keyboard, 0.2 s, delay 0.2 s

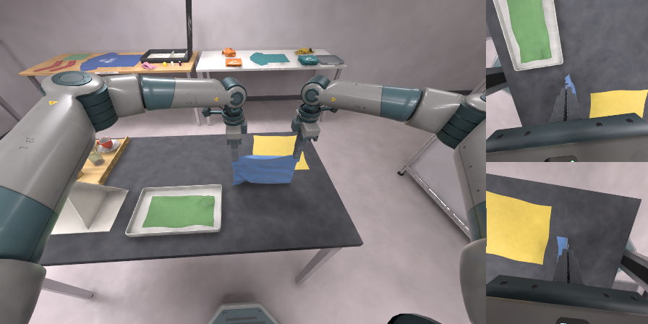R 213 487 517, 0 100 0, 6 0 -100, 2. L -32 488 503, 0 100 0, -6 0 100, 3. Base. Camera 680, 0 72 70, 100 0 0

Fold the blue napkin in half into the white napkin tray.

R> d1 f14 s16 L> d1 f14 s16
